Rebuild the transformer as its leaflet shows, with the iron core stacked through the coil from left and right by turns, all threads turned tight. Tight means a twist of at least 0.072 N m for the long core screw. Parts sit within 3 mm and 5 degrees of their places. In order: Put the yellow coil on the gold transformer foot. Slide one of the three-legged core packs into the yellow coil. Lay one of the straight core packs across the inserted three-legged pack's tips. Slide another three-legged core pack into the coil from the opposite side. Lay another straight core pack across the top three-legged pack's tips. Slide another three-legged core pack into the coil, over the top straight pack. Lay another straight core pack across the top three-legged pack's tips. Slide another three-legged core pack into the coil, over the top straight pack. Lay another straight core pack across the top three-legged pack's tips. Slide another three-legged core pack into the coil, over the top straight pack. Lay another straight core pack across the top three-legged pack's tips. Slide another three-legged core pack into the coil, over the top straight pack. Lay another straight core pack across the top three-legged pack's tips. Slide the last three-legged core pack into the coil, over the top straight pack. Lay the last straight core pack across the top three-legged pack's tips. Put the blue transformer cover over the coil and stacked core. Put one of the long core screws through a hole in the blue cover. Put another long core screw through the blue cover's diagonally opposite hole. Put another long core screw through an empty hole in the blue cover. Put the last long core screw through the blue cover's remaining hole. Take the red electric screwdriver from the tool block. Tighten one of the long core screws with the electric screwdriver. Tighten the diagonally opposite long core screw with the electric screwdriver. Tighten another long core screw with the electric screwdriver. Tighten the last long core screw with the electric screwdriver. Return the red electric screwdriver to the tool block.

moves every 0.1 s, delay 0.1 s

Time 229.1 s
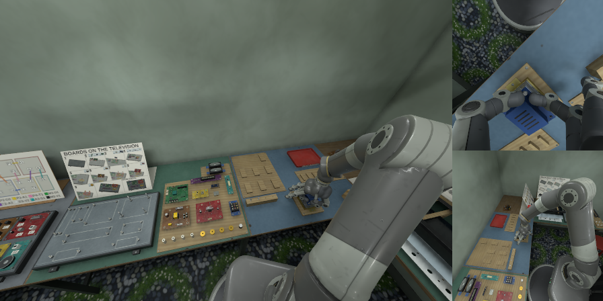C543 R607687349502600497420503560010t500481658i530605672m500514659r470605672e575543293

R472495505500520500500i500513491r500513491
R468499505501522500500i500513490m500502501r500513490
R467502505501523500500i500508493r500508493
R462502506500526500500i500506495r500506495
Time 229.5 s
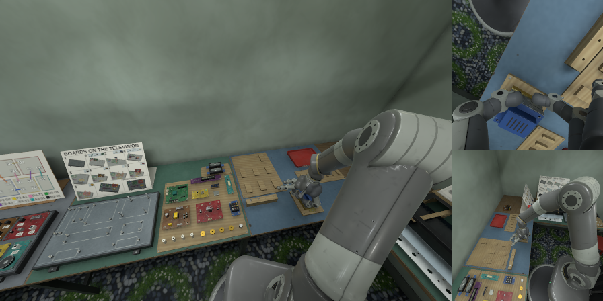C543 R594686351501600498444502583015t500479658i530621660m500518660r470621660e567540295

R456503507500530501500
R451504507501534500500
R447504507501537500500
R445504508501538500500
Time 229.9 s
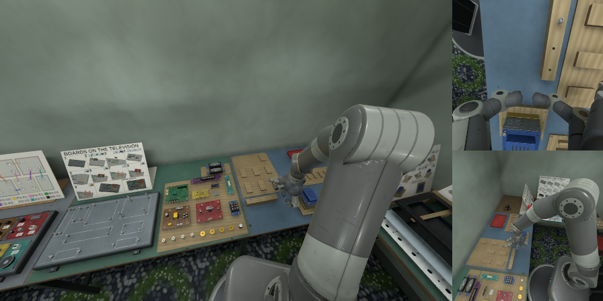C543 R572687354500600499493501600016t500479658i530624657m500518660r470624657e555539298

R445504508501538500500
R450504508501534500500
R457503506501530500500
R469503504501522500500
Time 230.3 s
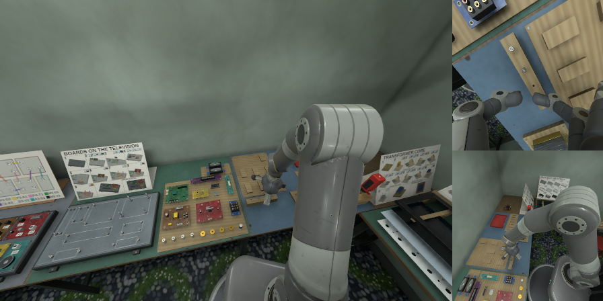C543 R550689358500600500545500589016t500479658i530624657m500518660r470624657e540540300

R481502503501513500500
R491500502501507501500
R497500501
R500500500
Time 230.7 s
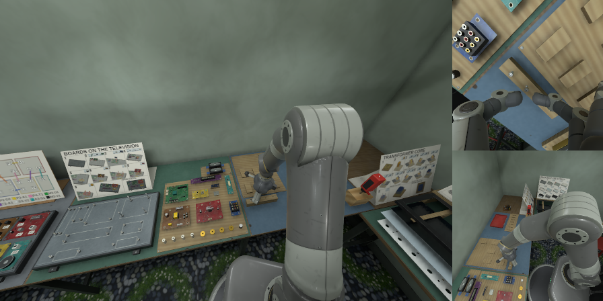C543 R544690359500600501557499582016t500479658i530624657m500518660r470624657e537540301

hold
hold
R500503499
R500509499499500500500
R500511500
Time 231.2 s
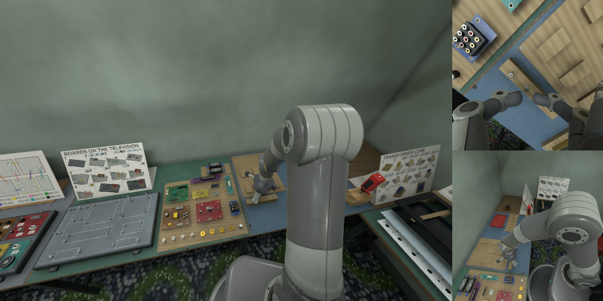C543 R544691359500600500557500582016t500479658i530624657m500518660r470624657e537541302

R500510500
R501507499
hold
R500500500
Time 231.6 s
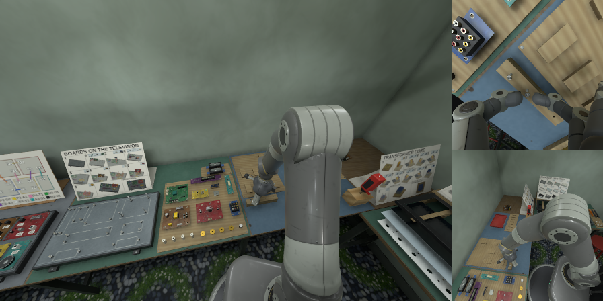C543 R545695358500600500557500582016t500479658i530624657m500518660r470624657e537543305

hold
Rt500502500m500498500
Rt500505500m500495500
Rt500505500m500495500
Rt500505500m500495500
Rt500504500m500495500
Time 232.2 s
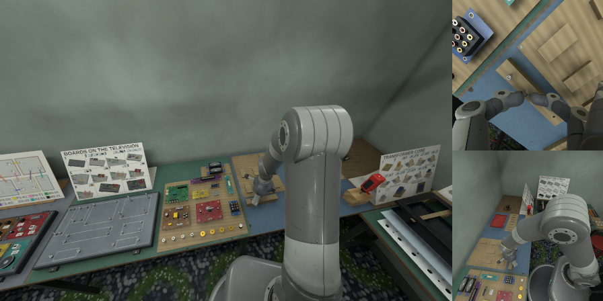C543 R544694358500600500557500582007t500483658i530624657m500514660r470624657e537543305

Rt500504500m500495500
Rt500504500m500495500
Rt500500499m500498498
Rt500502497i500497503m500495496r500497503
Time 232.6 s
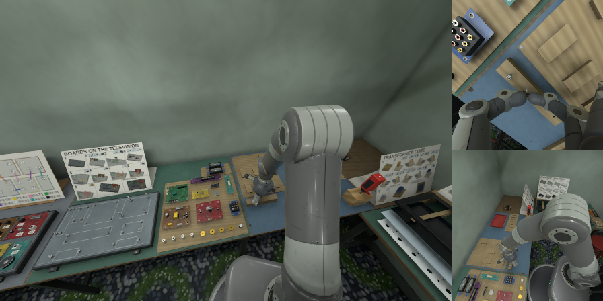C543 R544694358500600500557500582001t500486659i530624657m500511661r470624657e537543305

Ri500493506r500493506
Rt500503498i500491507m500495498r500491507
Ri500492506r500492506
Ri500492506r500492506
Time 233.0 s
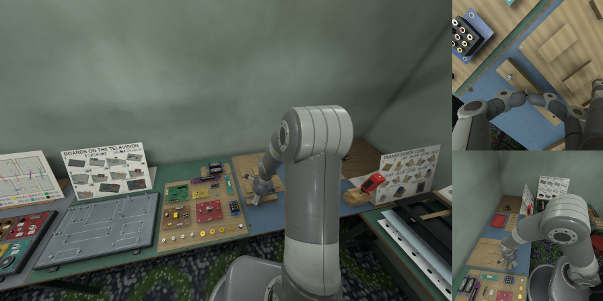C543 R544694358500600500557500582001t500485658i530615665m500510660r470615665e537543305

Ri500492505m500496499r500492505
R500497500t500502499i500495503m500497499r500495503
R500493500
R500488500
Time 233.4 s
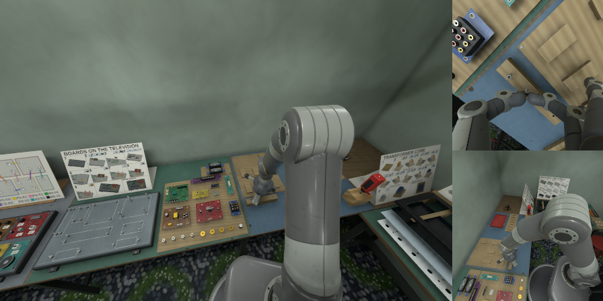C543 R544693358500600500557500582001t500485658i530608669m500510660r470608669e537542303

R500485500i500501499r500501499
R500483500
R500482500
R504484500
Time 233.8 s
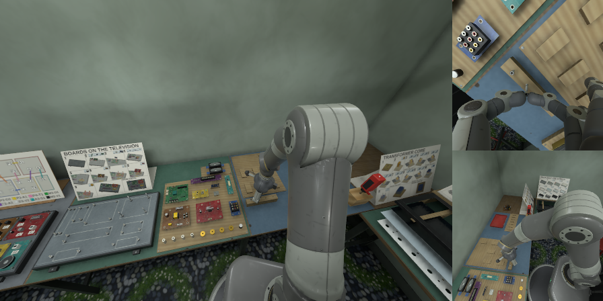C543 R544686358500600500557500582001t500485658i530609669m500510660r470609669e537538298

R509487502
R517488503
R525488504
R529489504
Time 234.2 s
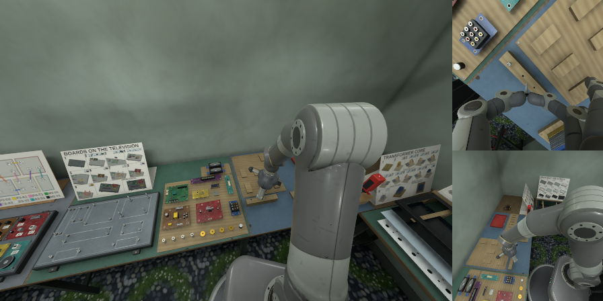C543 R552680360500600500557500582001t500485658i530609668m500510660r470609668e540537295

R530491504
R535490505
R541489506
R547487507
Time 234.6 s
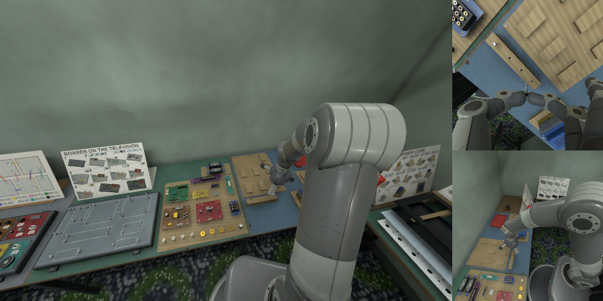C543 R568675362500600500557500582001t500485658i530609668m500510660r470609668e546537295

R553486508
R555485509
R555485508
R549487507t500503498
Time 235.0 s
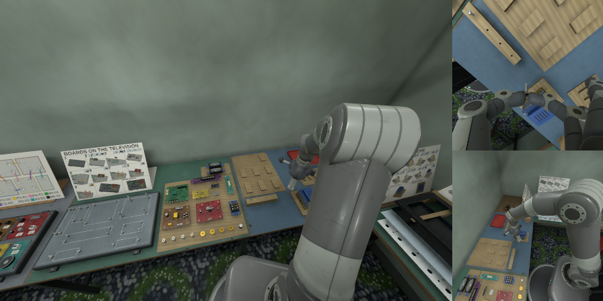C543 R591668365500600500557500582001t500485658i530609668m500510660r470609668e554539297

R540490506t500504498i500499501m500496498r500499501
R528492504t500503498i500498501m500497498r500498501
R517495502i500499501r500499501
R509497502i500501500r500501500
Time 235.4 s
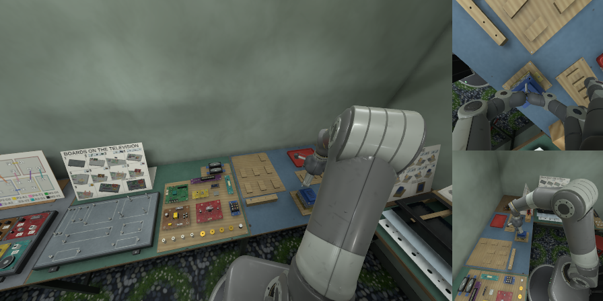C543 R605665367500600500557501582001t500485658i530608669m500510660r470608669e559541299

Ri500502499r500502499
R500500500
hold
hold
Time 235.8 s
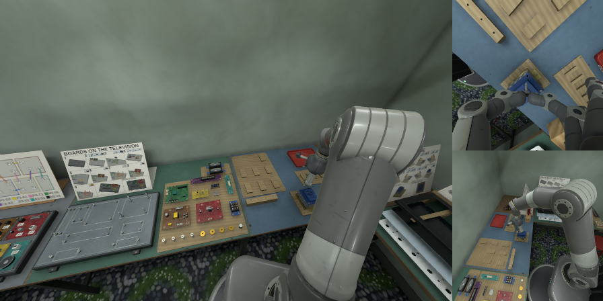C543 R606665367500600500557500582001t500485658i530610668m500510660r470610668e560541299

R500506500501500500500
R500514500502500500500
R501521500503500500500
R501525500503500500500
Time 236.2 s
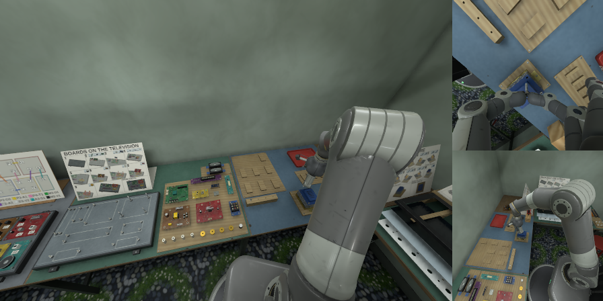C543 R606670367500600502557498582001t500485658i530610668m500510660r470610668e561542301

R501523499
R500518499
R500512500
R500509500
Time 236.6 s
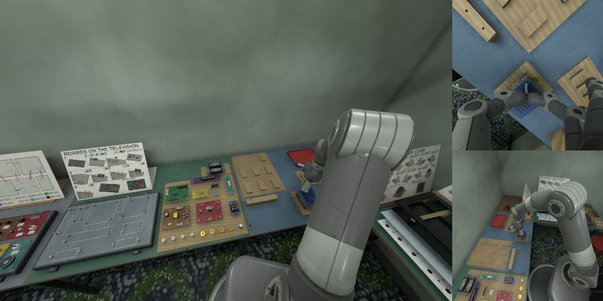C543 R606679367500600504557497582001t500485658i530610668m500510660r470610668e563545304

R500505500
R500502500
hold
hold
R500502500
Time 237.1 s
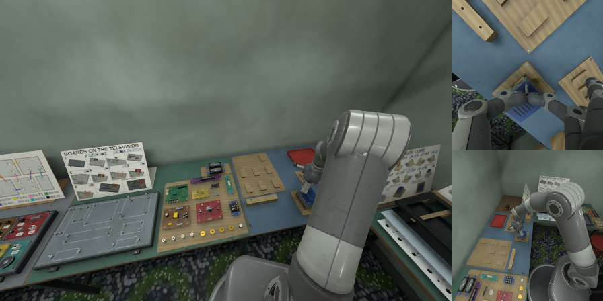C543 R606680367500600504557497582001t500485658i530610668m500510660r470610668e563546304

R500505500500499501500
R500506500
R500504500
R500502500
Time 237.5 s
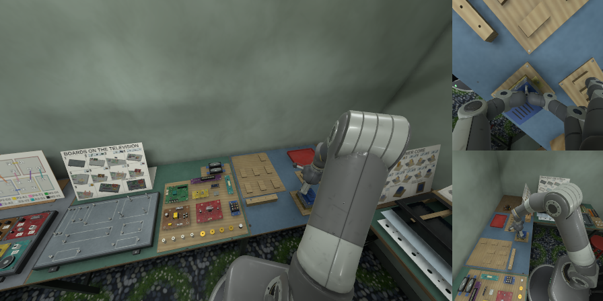C543 R606682367499600504556498583001t500485658i530610668m500510660r470610668e564547305

hold
hold
hold
R500503500
R500507500
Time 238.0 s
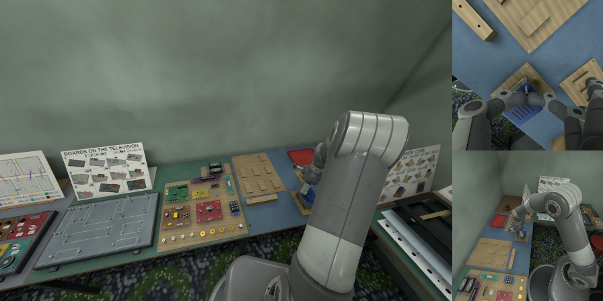C543 R606683367499600504556497583001t500485658i530610668m500510660r470610668e565547306

R500508500500501500500
R500507499
hold
R500501500
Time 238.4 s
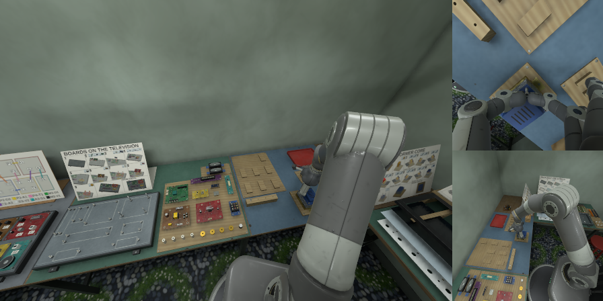C543 R606686367499600504557498582001t500485658i530610668m500510660r470610668e565548307

hold
hold
R500503500
R500506500
R500507500
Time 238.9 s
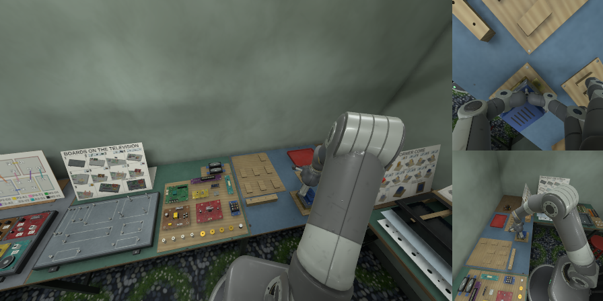C543 R606687367499600504557497582001t500485658i530610668m500510660r470610668e566549308

R499507500
hold
R500501500
hold
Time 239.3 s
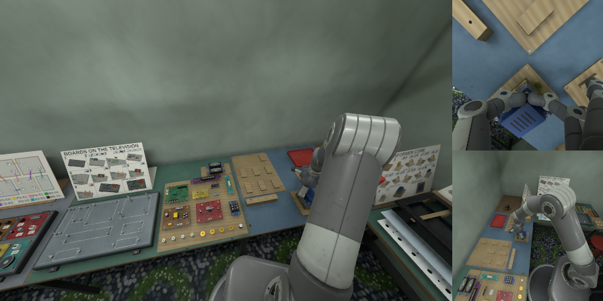C543 R606689367499600504557497582002t500485658i530610668m500510660r470610668e566550309

hold
R500500500t500501499m500498499
R500499500t500501500m500499500
Rt500498500m500502500
R500498500t500497500m500503500
R498492500500501500500t500495500i500502499m500507500r500502499
R494485499500503500500t500495500i500508494m500507500r500508494
R480484496500512500500i500511492r500511492
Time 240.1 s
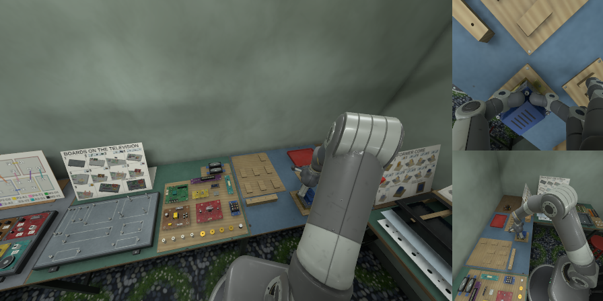C543 R605686367499600504558497581012t500481658i530613667m500516660r470613667e564548307

R466487494500522500500i500510492r500510492
R457494493499527500500i500507494r500507494
R453500493499529500500
R449503492499533500500r500503498
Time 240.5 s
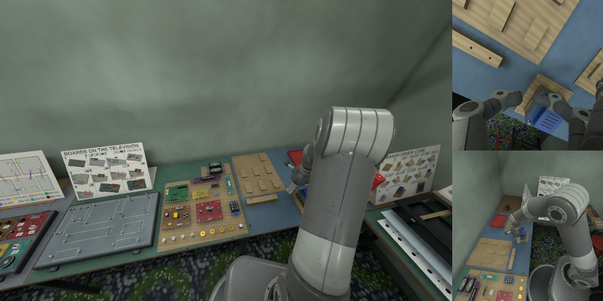C543 R587683364501600504585497552016t500479658i530623658m500518660r470623658e551542303

R443504491498536501500i500501499
R440504491499537501500i500501499
R442505491499537501500
R448504491499534501500
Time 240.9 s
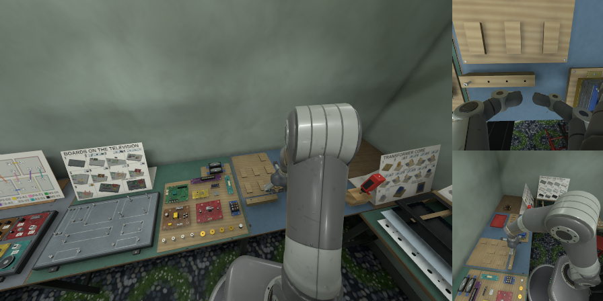C543 R561684360501600502600499497016t500479658i530624657m500518660r470625657e534540301

R455504493499529501500
R462504494499524501500
R466504494500521501500
R469505495500520501500
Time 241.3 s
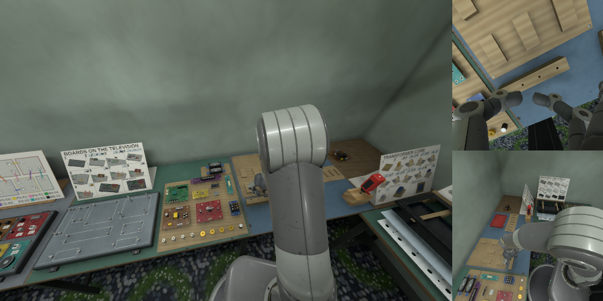C543 R543686357501600501591500458016t500479658i530624657m500518660r470625657e522541298

R471506495500519500500
R479507497500513500500
R488507498500507501500
R496505499500503501500
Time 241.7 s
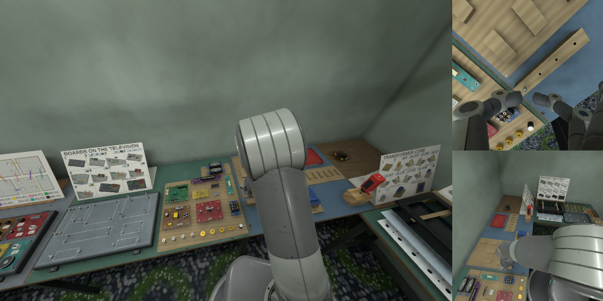C543 R534689356501600501580500440016t500479658i530624657m500518660r470625657e515542297

hold
hold
hold
R500505500
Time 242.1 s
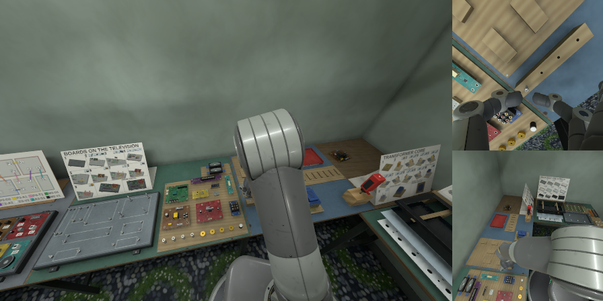C543 R533690356500600501579500439016t500479658i530624657m500518660r470625657e515542298

R499510500499500500500
R498511500
R499509500
R501505500
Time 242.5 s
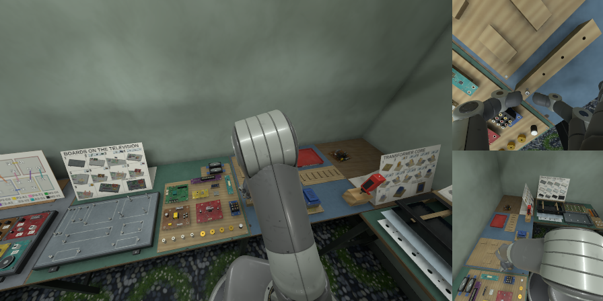C543 R533694356500600499579499439016t500479658i530624657m500518660r470625657e514545301

hold
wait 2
Rt500505500m500495500
hold
Rt500505500m500495500
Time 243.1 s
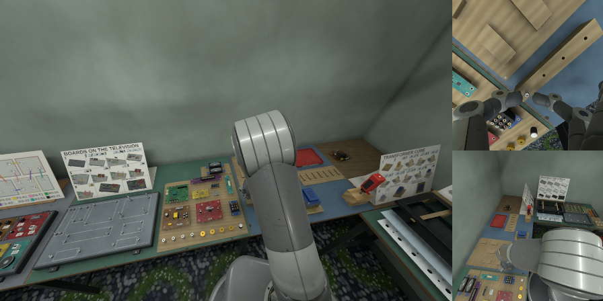C543 R533694356500600500579500439014t500480658i530624657m500517660r470625657e514545301

Rt500504500m500495500
Rt500504500m500495500
Rt500504500m500495500
Rt500501500m500499500
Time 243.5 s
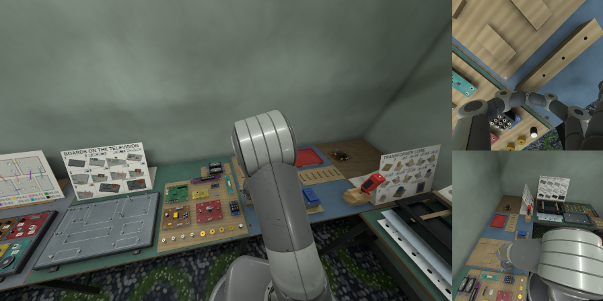C543 R533694356500600500579500439002t500486659i530624657m500511661r470625657e514545301

Rt500501499i500499502m500497498r500499501
Rt500502497i500494505m500495496r500495505
Ri500493506r500492506
Rt500503498i500492506m500494497r500492507
Rt500504498i500492506m500495498r500492506
